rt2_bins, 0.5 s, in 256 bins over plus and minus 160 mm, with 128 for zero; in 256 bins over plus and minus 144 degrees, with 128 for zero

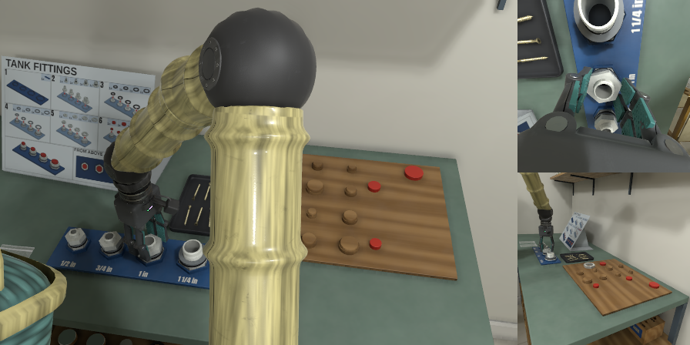R 597 79 55, 0 1 -100, -93 36 0, 49. Base. Camera -39 -262 869, 73 11 -67, 14 -99 -1

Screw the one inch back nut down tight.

0 128 128 128 128 128 128 117 128 128 128
